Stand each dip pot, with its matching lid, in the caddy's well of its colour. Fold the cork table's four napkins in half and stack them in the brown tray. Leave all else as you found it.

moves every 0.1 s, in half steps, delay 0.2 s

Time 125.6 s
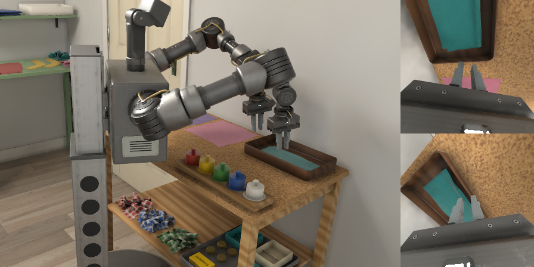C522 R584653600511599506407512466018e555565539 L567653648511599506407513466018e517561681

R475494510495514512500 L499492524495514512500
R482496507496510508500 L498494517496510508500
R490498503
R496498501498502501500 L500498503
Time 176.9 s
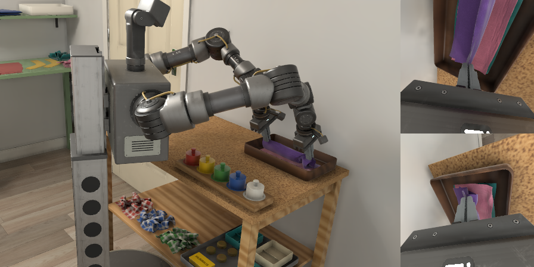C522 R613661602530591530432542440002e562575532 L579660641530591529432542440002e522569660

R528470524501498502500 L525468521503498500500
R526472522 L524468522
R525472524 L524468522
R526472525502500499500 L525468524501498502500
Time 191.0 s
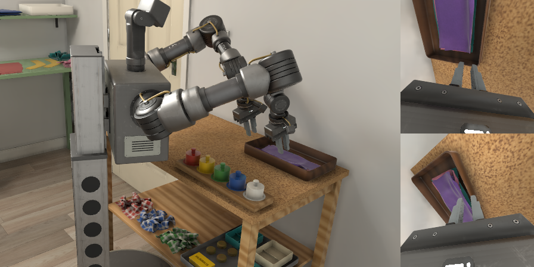C522 R583653597528594520417534455018e557563527 L560653638527594520417533455018e515558670

R416498528497532513500e486482558 L471498540497530515500
R415496529499532514500e485484557 L471496540496530514500
R415496529497530515500 L471496540496530514500
R416498528496530514500 L471496540497530513500
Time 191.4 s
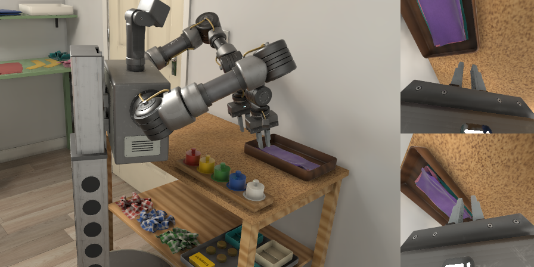C522 R566653603523597512407525474018e554559539 L554653645522597512406524475018e511557683

R414498528496532514500 L471496540497530513500
R414498528496532514500 L471496540497532515500
R414496528497532515500 L471496540497532515500e474494540
R416496528497530515500 L471496540496530514500e473494536
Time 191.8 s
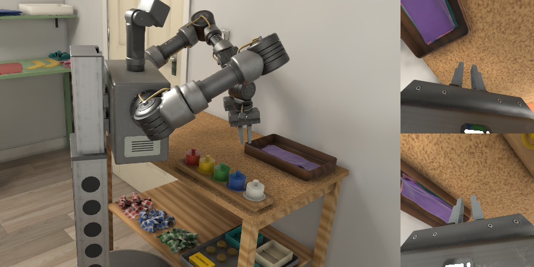C522 R549652609515599506401515495018e551557551 L548652654515599506401515495018e506556694

R418496527497530513500 L469496538497530513500
R425498526497526513500 L474496535499526511500
R435498522498522510500 L479498531498522510500
R453498516499516508500 L484498521499518508500
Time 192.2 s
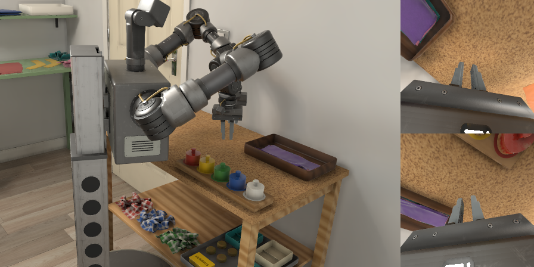C522 R532651614506600501402506517018e548556561 L542651662506600501402505517018e500555703

R469498510499512506500 L489498515499512506500
R483500504 L494498508500506503500
L497500503
hold
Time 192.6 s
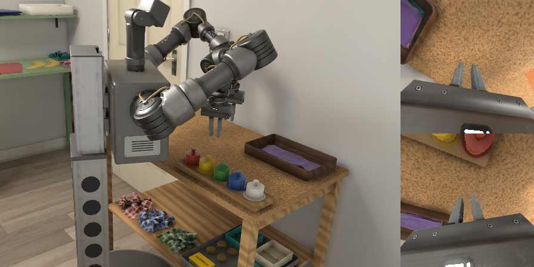C522 R521651618501600500404501530018e546557567 L539651667500600500405500530018e497555706

hold
hold
hold
hold
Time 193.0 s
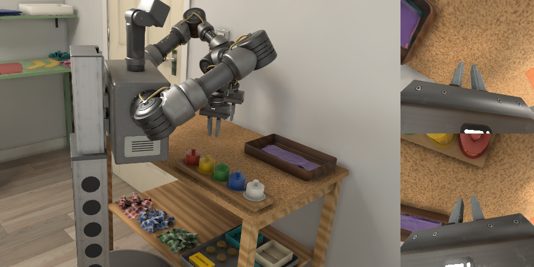C522 R520651618500600500405500530018e546557567 L538651667500600500405500531018e497555707

B500500504
B500500513
L500500500 B500500524
B500500534
R498500504 B500500543
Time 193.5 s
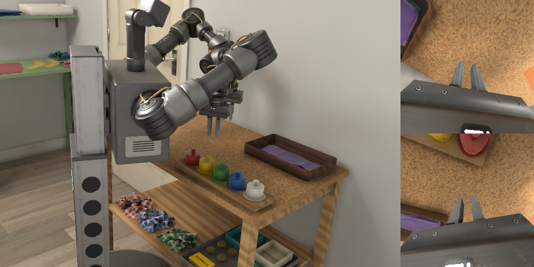C522 R520651620500600500404500528018e546557569 L536651669500600500404500529018e495555707

L497500503 B500500550
B500500558
B500500565
B500500572
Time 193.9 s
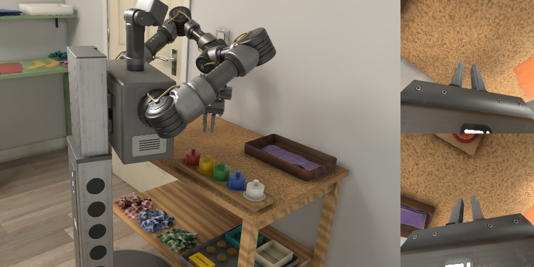C522 R515651631500600500401500515018e548557582 L525651682500600500401500516018e481555714

B500500575
L498500501 B500500578
B500500582
B500500582
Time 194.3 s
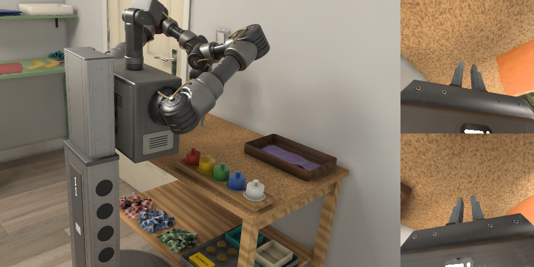C522 R504651647500600500400500494018e547557605 L503651699500600500400500494018e454555720

B500500583
B500500581
B500500579
B500500575
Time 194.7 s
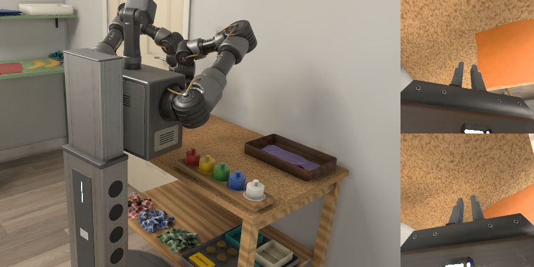C522 R488651662500600500405500470018e540557631 L474651712500600500405500470018e422555721

B500500571
B500500566
B500500560
B500500550
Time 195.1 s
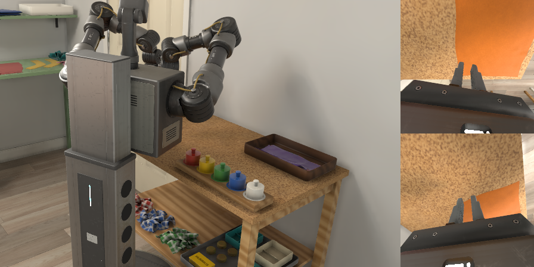C522 R471651671500600500414500450018e528557653 L446651717500600500413500450018e393555714

B500500541
L504498499 B500500533
B500500524
B500500515
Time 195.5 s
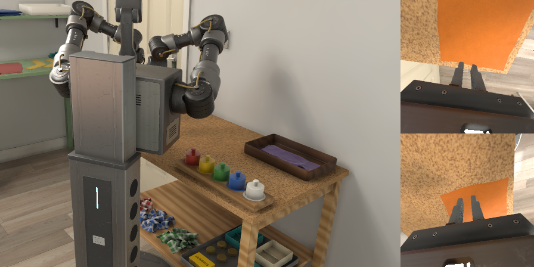C522 R459651675500600500422501438018e516557667 L428651717500600500421500438018e374555706

R503498500 L503500500
hold
hold
hold
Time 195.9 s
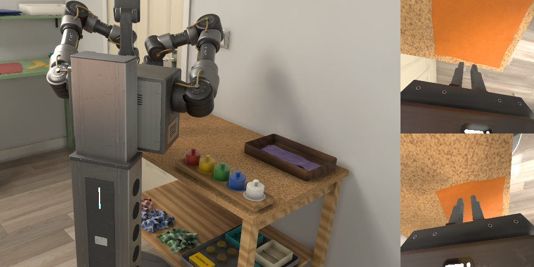C522 R456651676500600500424501435018e513557671 L423651717500600500424500435018e368555702

R499500498
hold
hold
R500512500500500500537 L499512498500500500537
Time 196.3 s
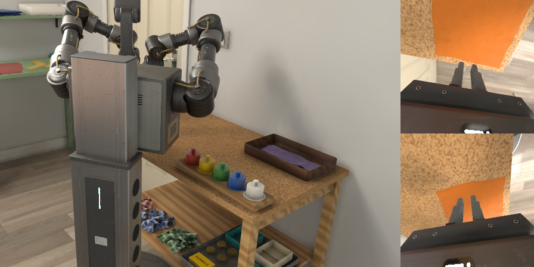C522 R456651676500600500424500435018e513557671 L424651717500600500424500435018e369555703

R497528500 L494528499
R493546501500498500500 L489546499500498500500
R491556502 L487556500500496500500
R494558502500498500500 L490558498
